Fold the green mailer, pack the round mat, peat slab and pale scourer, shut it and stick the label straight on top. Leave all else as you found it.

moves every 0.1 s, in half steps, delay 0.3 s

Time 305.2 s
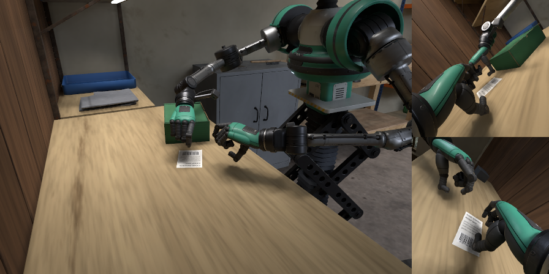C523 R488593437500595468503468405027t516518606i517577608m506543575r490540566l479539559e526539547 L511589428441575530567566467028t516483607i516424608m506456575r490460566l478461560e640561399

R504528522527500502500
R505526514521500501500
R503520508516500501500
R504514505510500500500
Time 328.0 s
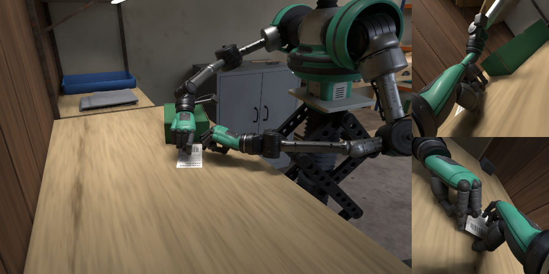C523 R488600440501597478503478403028t516517606i516576608m506543575r490540566l479539559e527538544 L500597446433569530563573472000t521456580i518452625m506456574r490460566l478462560e630574411

R504480499483500501500 L547472459
R503478498482500499500 L544472456498502497500
R505478496482500499500 L544474452499502496500
R504478495480500500500 L542476450499502496500
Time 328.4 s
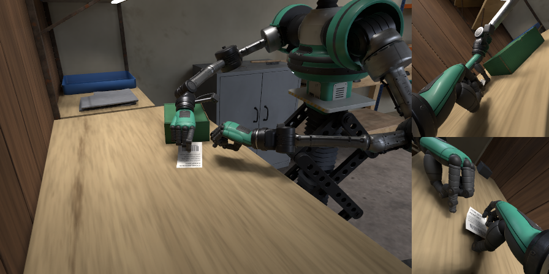C523 R488597439501596470503470404028t516517606i516576608m506543575r490540566l479539559e527540547 L509592440437572530564570468000t521456580i518452625m506456574r490460566l478462560e636566403

R504482495480500500500 L539480452499500496500
R503488498 L527488469
R504494499
hold
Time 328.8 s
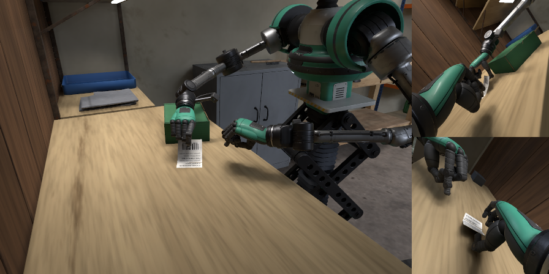C523 R488592437501591458502458409028t516517606i516576608m506543575r490540566l479539559e528544550 L517587430439573530566568467000t521456580i518452625m506456574r490460566l478462560e645560401

hold
hold
hold
R502500503498500501500t501505500i501495500 L503500500
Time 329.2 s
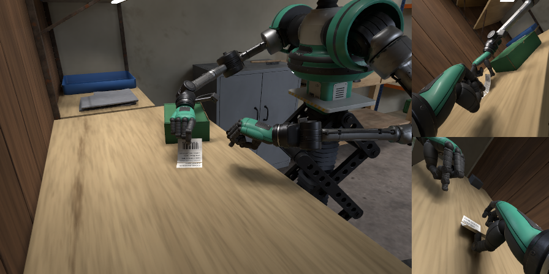C523 R488591437501589455502455411028t516517606i516576608m506543575r490540566l479539559e529546550 L519586427440574530567567468000t521456580i518452625m506456574r490460566l478462560e648559402

R504500505
R503502508i501495500
R503502508497500500500t500502500i500495500
R503502508t500502500i500495500
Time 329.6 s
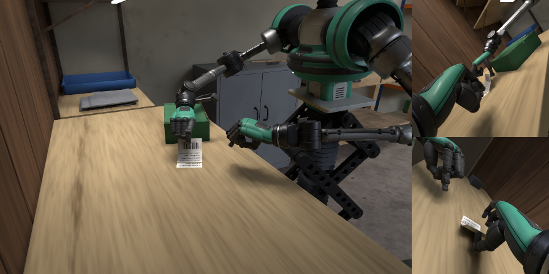C523 R488591437501589454503454411024t516519606i517574608m506543575r490540566l479539559e529546550 L519586427440574530567567468000t521456580i518452625m506456574r490460566l478462560e648559401

R503502508i500495500
Rt501503500i501495500
R502502506498500501500t501504500i501495500
R502502506i501495500
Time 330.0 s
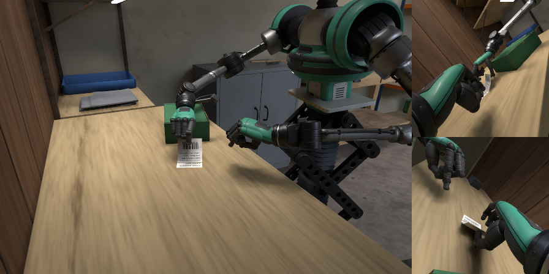C523 R488592438501588453502453412018t517523607i517568608m506543575r490540566l479539559e530547551 L519586427440574530567567468000t521456580i518452625m506456574r490460566l478462560e648559401

R503504508497500500500t500504500i500495500
Rt500504500i500495500
R504502505t500504500i500495500
R504500505498502501500t500504500i501495500
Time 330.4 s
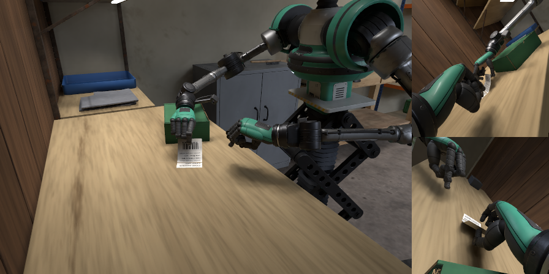C523 R488592439501588452503452412010t518527607i518562608m506543575r490540566l479539559e530548552 L519586427440574530567567468000t521456580i518452625m506456574r490460566l478462560e648559401

R503502508497502500500t500504500i501495500
R503502508497500500500t500504500i501495500
R503502508t500504500i500496500
Rt500504500
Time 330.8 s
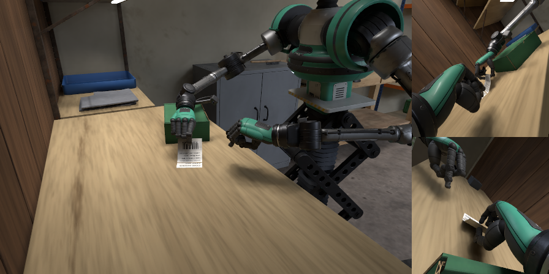C523 R488593440501587451502451413002t517532607i519556608m506543574r490540566l479539559e530549553 L519586427440574530567567468000t521456580i518452625m506456574r490460566l478462560e648559401

Rt500504500
Rt500504499
Rt500505499
Rt500506499
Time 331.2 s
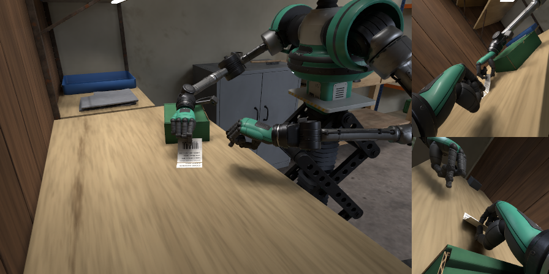C523 R488593440502587450502450413000t517537607i519552608m506543574r490540566l479539559e531550554 L519586427440574530567567468000t521456580i518452625m506456574r490460566l478462560e648559401

Rt501504497i501495497m500500499r500500499
Rt501508494i502490493m500500497r500500497l500500498
Rt502511492i503487491l501500497
Rm500500497r500500497
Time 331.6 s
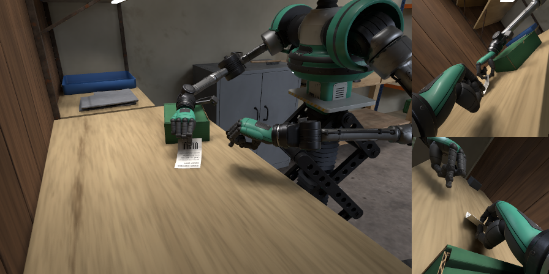C523 R488593440501587450502450413000t517539608i519553609m506543575r490540566l479539559e531550554 L519586427440574530567567468000t521456580i518452625m506456574r490460566l478462560e648559401

R503496498498500501500t501512493i502490493m500500497r500500497l501501497
R504488495497500500500m500500497r500500497
R504478492494500499500m500500497r500500497l500500498
R503470488493500500500m500500497r500500497l500500498e497494487
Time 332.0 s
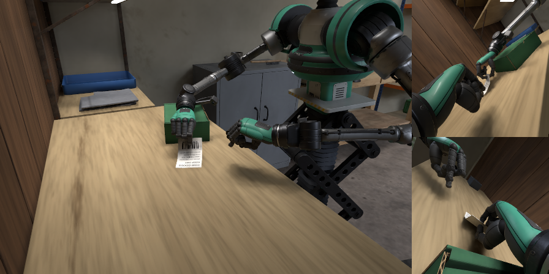C523 R488593440501587450502450413000t518539606i519550608m506544572r490540562l479539556e531550554 L519586427440574530567567468000t521456580i518452625m506456574r490460566l478462560e648559401

R505464484488500501500e498496484
R504458482487500500500m500500497r500501498l500501498
R506454485482500499500
R506450488476500498500m500500497r499501498
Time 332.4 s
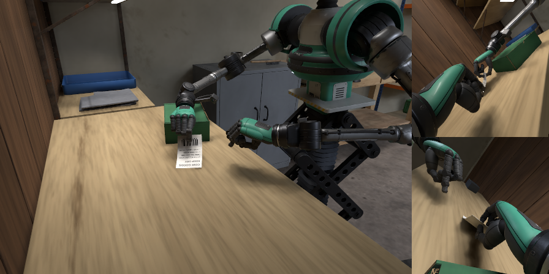C523 R488589438501585447502447415000t518539606i519550608m506545568r490540559l479540553e531549553 L519586427440574530567567468000t521456580i518452625m506456574r490460566l478462560e648559401

R506448495472500499500
R502444503470500500500m500500497r499501499l500501499
R500454507476502501500
R502476506487502500500
